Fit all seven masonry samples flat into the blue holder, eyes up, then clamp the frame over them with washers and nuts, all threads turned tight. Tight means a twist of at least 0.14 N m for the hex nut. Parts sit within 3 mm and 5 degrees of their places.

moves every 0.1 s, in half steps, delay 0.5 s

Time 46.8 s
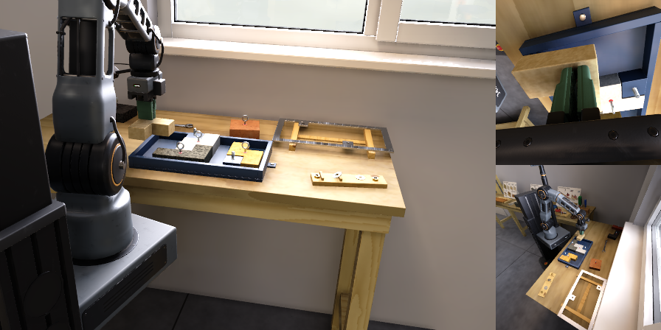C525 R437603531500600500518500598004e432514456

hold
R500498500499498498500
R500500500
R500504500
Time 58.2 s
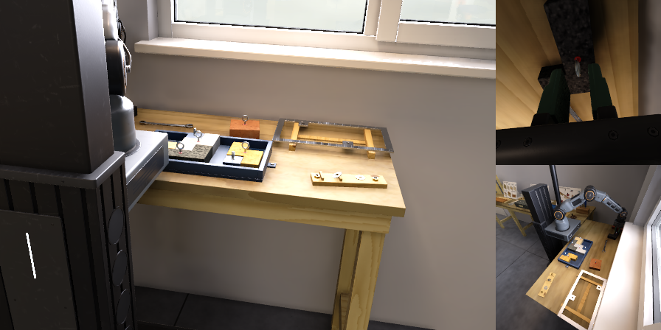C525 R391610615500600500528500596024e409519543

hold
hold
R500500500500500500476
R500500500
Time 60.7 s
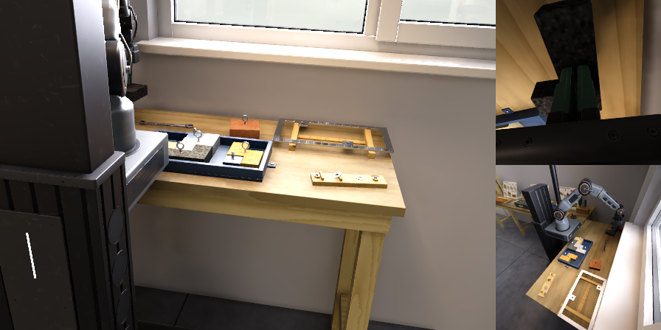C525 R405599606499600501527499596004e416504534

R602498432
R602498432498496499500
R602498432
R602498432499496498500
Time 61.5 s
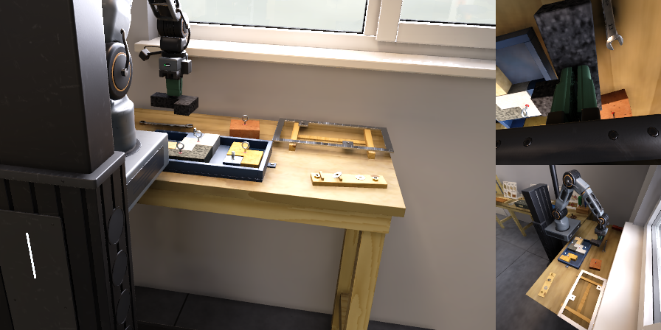C525 R449598576499600500521500598004e434490516

R602502432
R593518439
R579534449498498499500
R546540471
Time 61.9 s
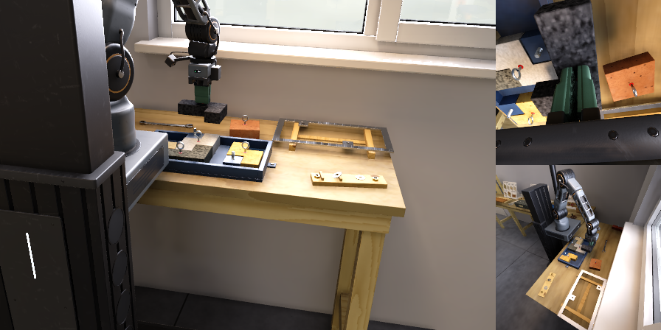C525 R471599561500600500518500598004e442488509

R516536491
R502522499
hold
hold
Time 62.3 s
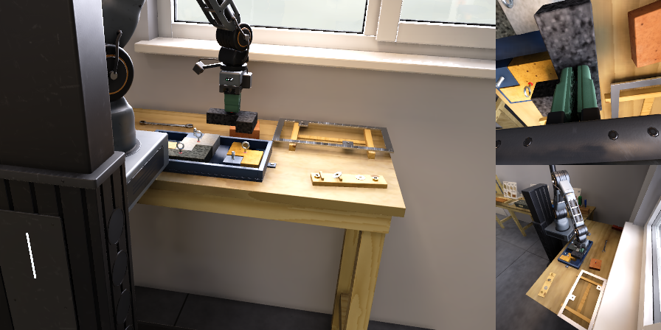C525 R492600547500600501516499599004e451489505

hold
hold
hold
R499500502
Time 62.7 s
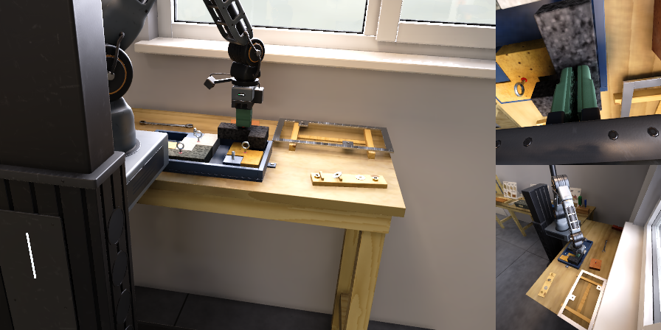C525 R498608543500600500515500599004e457493507

R499502504
R499506504
R500508500
R500508500
R500508500
R500508500
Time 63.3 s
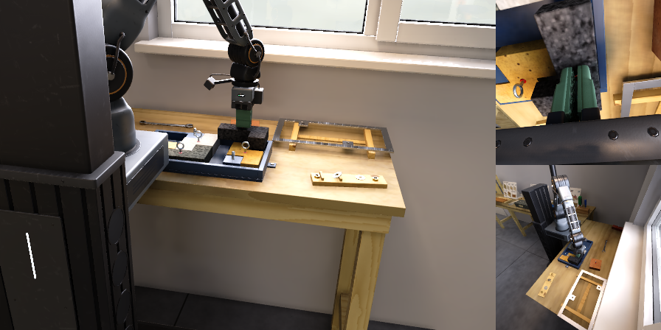C525 R497608544500600500515500599004e458493507

R499508498
R499508498
R500508500
R500508500
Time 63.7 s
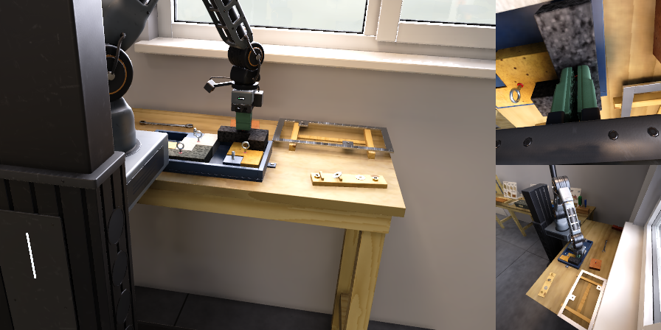C525 R497610544500600500515500599004e459494508

R500508500
R500508500
R500508500
R500508500
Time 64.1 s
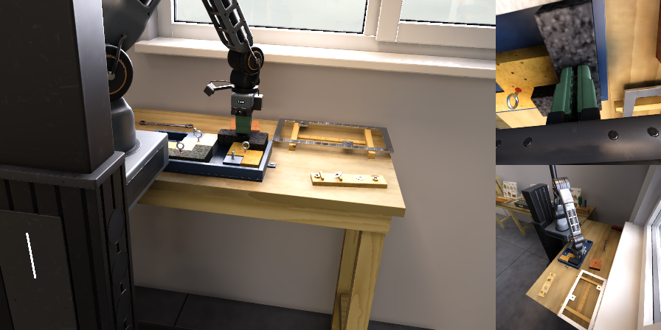C525 R497613544500600500515500599004e460495509

R500508500
R500506500
R500504500500500500520
hold
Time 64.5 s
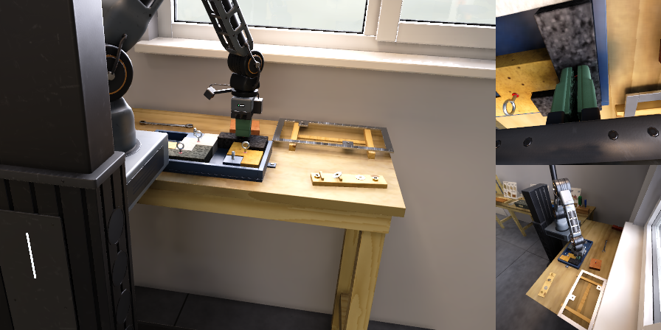C525 R497615544500600500515500599004e461497510

hold
hold
hold
hold
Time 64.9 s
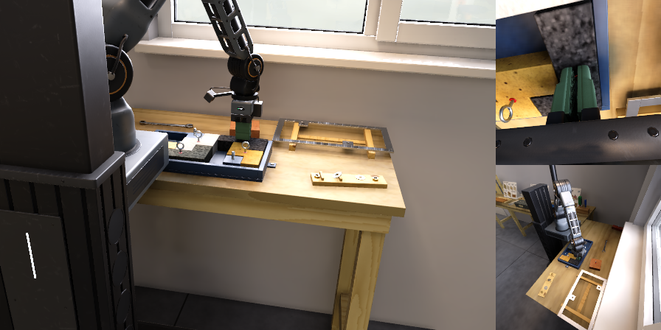C525 R497617544500600500515500599004e462498511

hold
hold
hold
hold
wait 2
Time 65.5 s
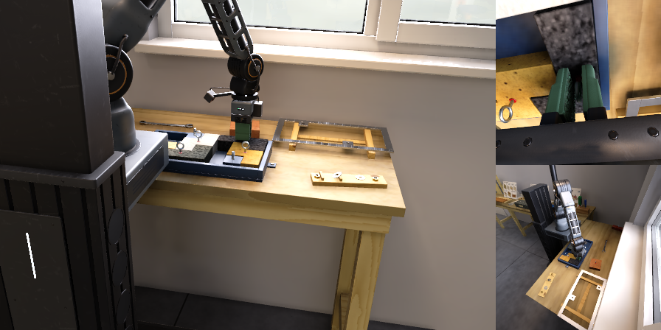C525 R497617544500600500515500599016e462498511

R500484500
R496464501
R473448514
R446446530
R419466545498502501500
R401488555499504502500
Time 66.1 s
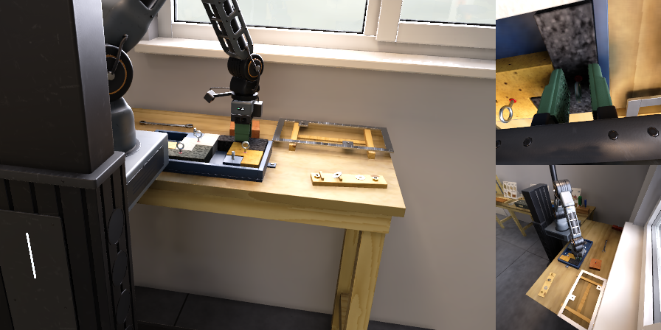C525 R497617544500600499515501599024e462498511

R394498559501504502500
R390500560
R390500560500504500500
R390502562501504502500
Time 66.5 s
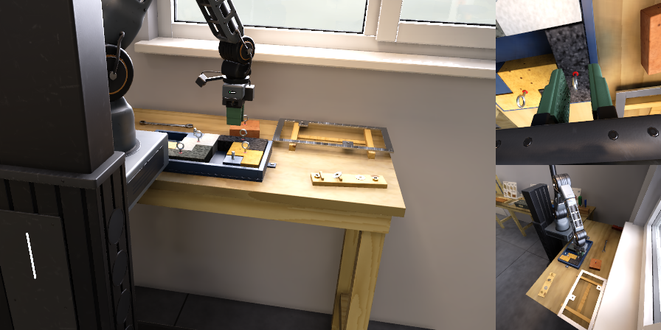C525 R489606548501600500516500599024e454492508

R390502562501504502500
R392500559501504502500
R390500560502504501500
R390502560502506501500
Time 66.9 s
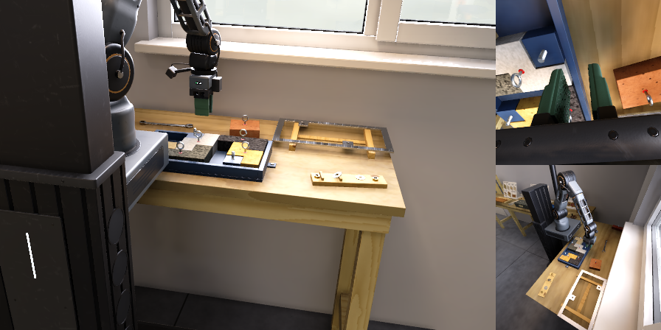C525 R466606561500600499518501598024e444490512

R390502562501506502500
R390502562501504502500
R390500560500504500500
R392500559500506500500
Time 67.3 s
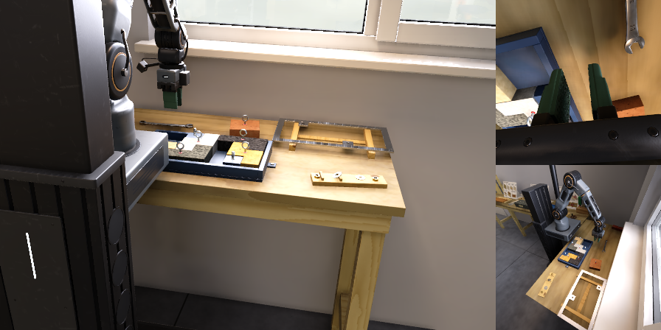C525 R443606574500600499521501598024e434492519

R390502562501506502500
R392502561501504502500
R392500559501504502500
R392500559502504501500
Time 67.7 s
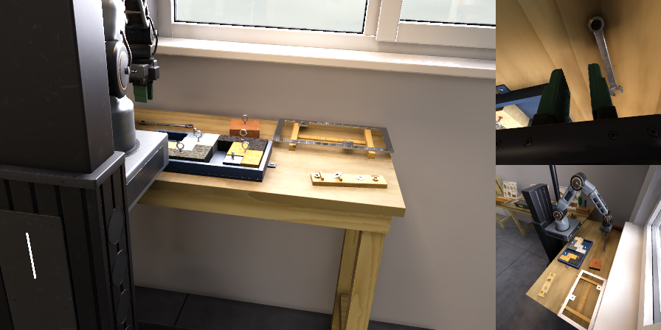C525 R419606587500600499525501597024e423496526

R392502561502504501500
R392502561
R396504558501502502500
R404508551501502502500
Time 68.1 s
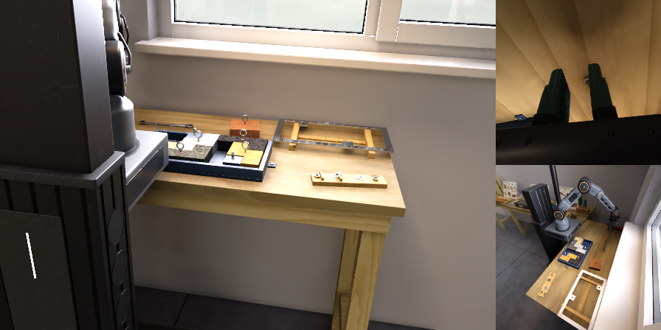C525 R395606599501600499529501596024e412504533

R430514538500502500500
R459516524
R482512511
hold
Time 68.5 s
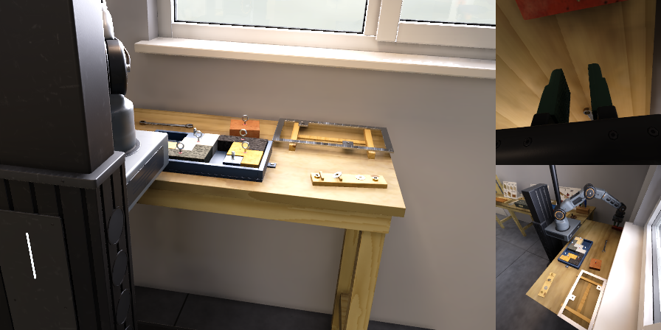C525 R372606612500600500531500595024e401517540

hold
hold
hold
R501508502
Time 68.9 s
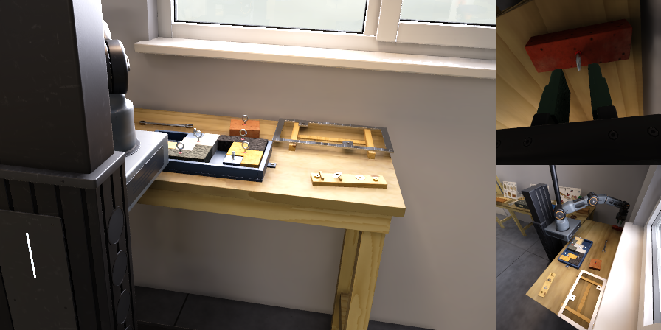C525 R358608619501600499532501595024e393535546

R501520502
R500538500
R500546500
R500540500
R498526501
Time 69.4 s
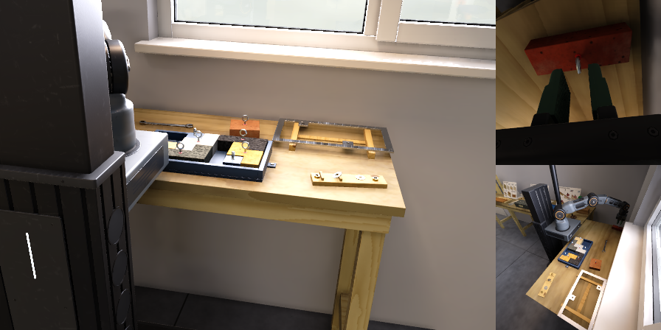C525 R358609620500600500532500595024e393536546

R500512500
hold
hold
R500500500500500500476
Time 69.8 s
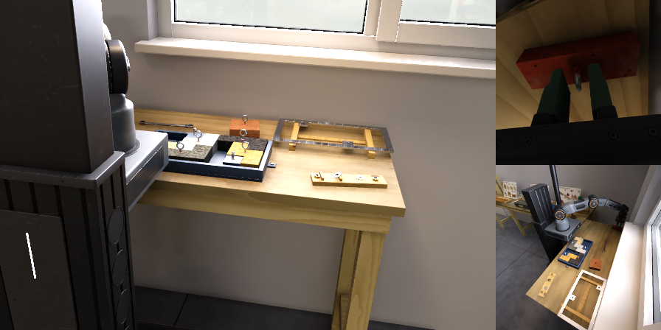C525 R358617620500600499532500595024e392541547

hold
hold
hold
hold
hold
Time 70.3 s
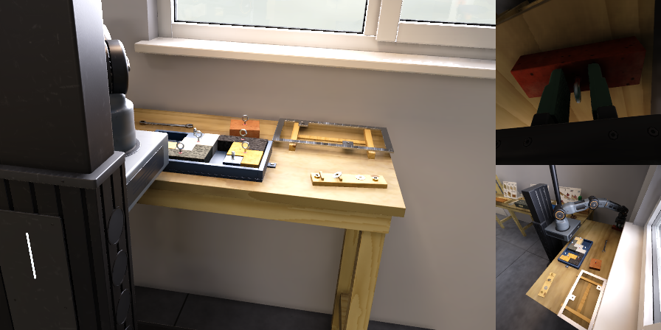C525 R358619620500600500532500595024e392543547

hold
hold
R500482500
R500460500
